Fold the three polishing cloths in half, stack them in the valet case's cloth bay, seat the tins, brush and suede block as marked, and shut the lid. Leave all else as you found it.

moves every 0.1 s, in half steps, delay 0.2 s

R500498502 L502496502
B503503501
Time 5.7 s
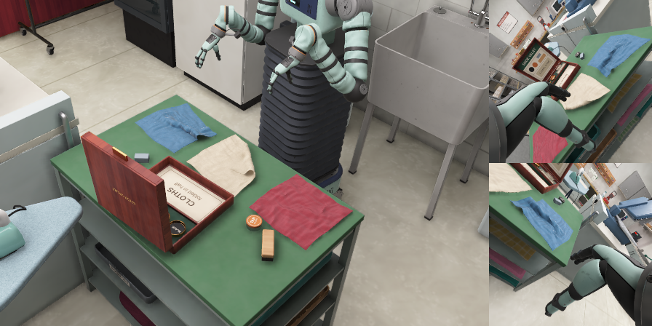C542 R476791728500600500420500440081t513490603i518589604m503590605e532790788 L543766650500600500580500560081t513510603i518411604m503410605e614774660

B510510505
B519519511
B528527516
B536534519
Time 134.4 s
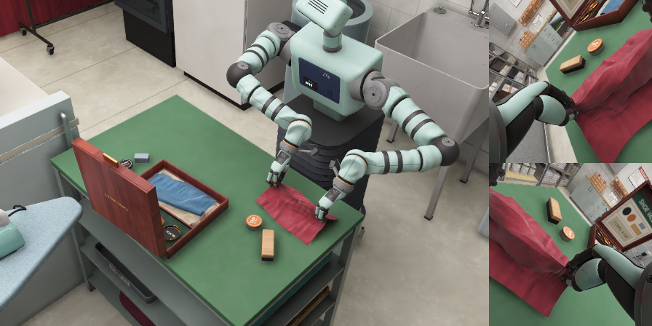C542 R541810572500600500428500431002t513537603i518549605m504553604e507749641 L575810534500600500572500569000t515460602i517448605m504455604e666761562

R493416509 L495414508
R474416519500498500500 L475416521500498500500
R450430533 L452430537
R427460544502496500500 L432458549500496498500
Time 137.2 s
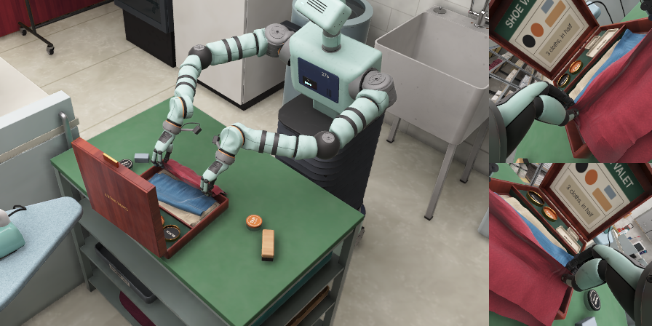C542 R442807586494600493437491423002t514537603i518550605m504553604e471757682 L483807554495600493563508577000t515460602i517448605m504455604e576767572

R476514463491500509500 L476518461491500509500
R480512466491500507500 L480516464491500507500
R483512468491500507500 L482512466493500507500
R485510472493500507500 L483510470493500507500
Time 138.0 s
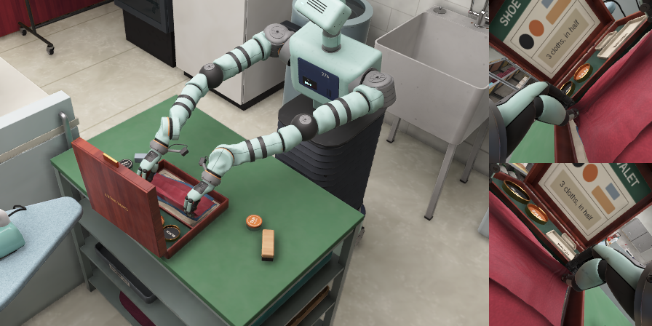C542 R430815571485597482439476424002t514537603i518550605m504553604e482765664 L471815539486597483561522576000t515460602i517448605m504455604e561765592

hold
hold
hold
R506496503498500500500
R509494505
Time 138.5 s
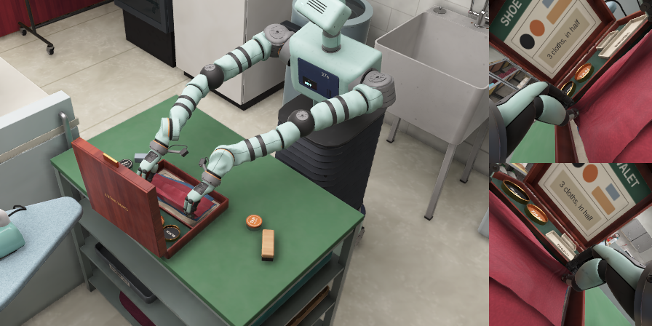C542 R430815570485597481439476424002t514537603i518550605m504553604e483765663 L471815538485597482561523576000t515460602i517448605m504455604e559764595

Le505504492
R508494505
hold
R508496503
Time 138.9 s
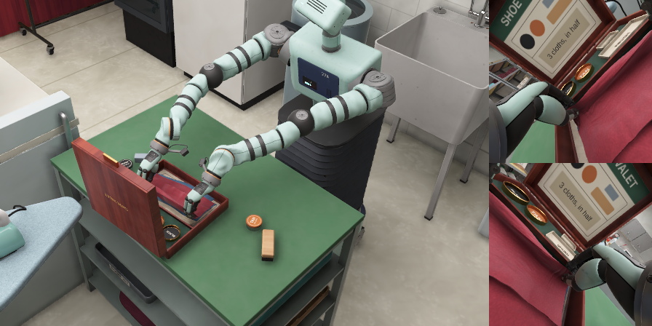C542 R431814571485597481439475425002t514537603i518550605m504553604e482765664 L471814538485597482561523575000t515460602i517448605m504455604e558764596

hold
hold
R507482507502500498500 L511476509502500500500e531506443
R509470509 L516458516502500498500e548504415
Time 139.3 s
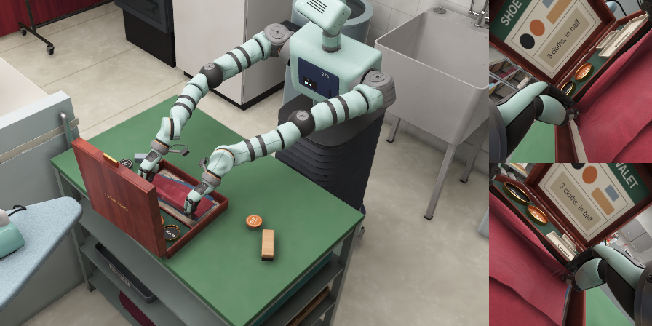C542 R431815571485597481439476425002t514537603i518550605m504553604e482765664 L471815538485597482561523576000t515460602i517448605m504455604e559764595

R513464510504500498500 L526450519502500496500e541498436
R516462516504500496500 L526444523504500496500
R519462524 L529448531
R525468531 L534458538
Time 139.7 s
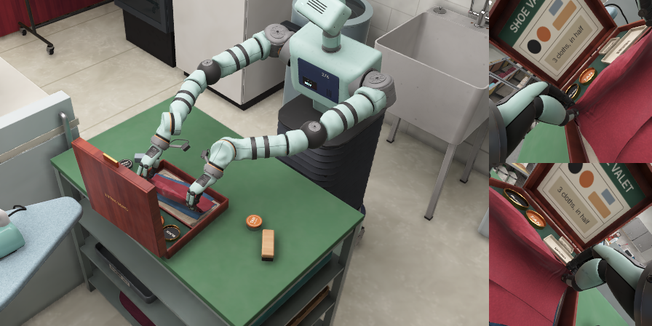C542 R433808572487598483439479424002t514537603i518550605m504553604e479761667 L474805542487598484562521576000t515460602i517448605m504455604e569763579

R528476533 L536468540
R528480533 L536476540
R529486531e484488532 L534484538
R527490531 L532488536
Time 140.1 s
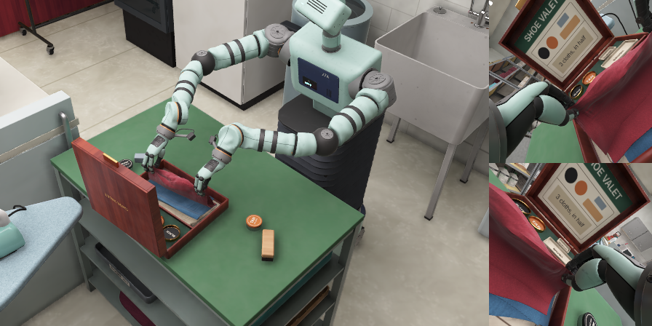C542 R438803579487598483439479424002t514537603i518550605m504553604e473758678 L481798550487598484562521576000t515460602i517448605m504455604e577765571

R525492531 L527492531
R525496529 L523494527
R523496525 L522496523
R520496522 L518498518
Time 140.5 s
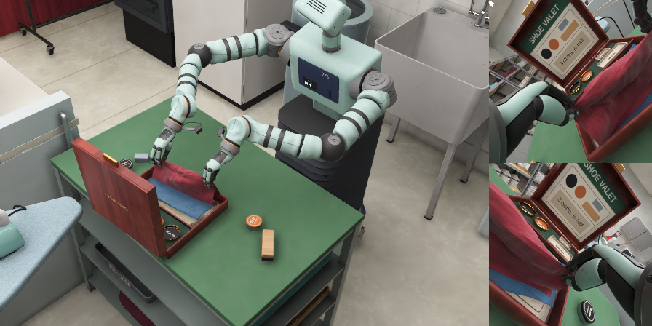C542 R443802586487598483438479424002t514537603i518550605m504553604e470756685 L486797557487598484562520576000t515460602i517448605m504455604e581767568

R512496515 L511498511
L506496505
hold
hold
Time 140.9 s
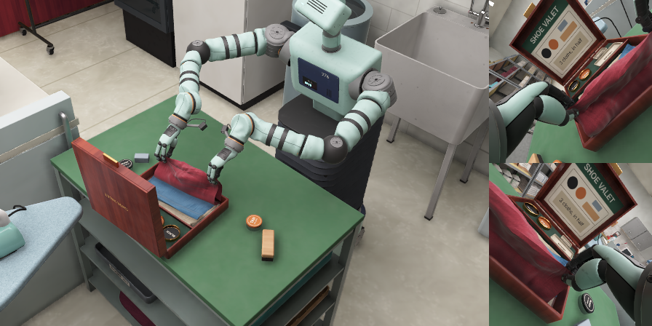C542 R446802589487598483438479424002t514537603i518550605m504553604e469756689 L489797560488598484562520576000t515460602i517448605m504455604e582768568

hold
hold
hold
R502498500 L504496500
